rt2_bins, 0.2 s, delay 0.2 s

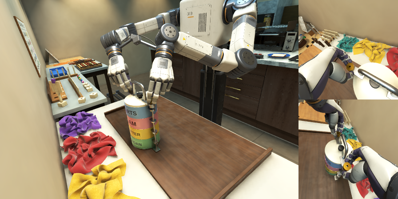R 666 13 251, -20 19 -96, 70 71 0, 28, tips 15 26 124, 23 69 125, 6 68 125, -10 41 64, -21 39 58. L 689 178 253, 20 -19 -96, -70 -71 -1, 26, tips 14 -28 124, 24 -69 126, 7 -68 125, -10 -41 57, -22 -40 52. Base. Camera 1019 556 488, -58 -69 -43, -73 68 -10

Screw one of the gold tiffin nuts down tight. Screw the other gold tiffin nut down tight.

0 128 128 128 128 128 128 182 128 128 128 128 128 128 128 128 128 128 128 128 128 128 128 128 128 127 128 128 128 184 128 128 128 128 128 128 128 128 128 128 127 129 128 128 129 128 128 128
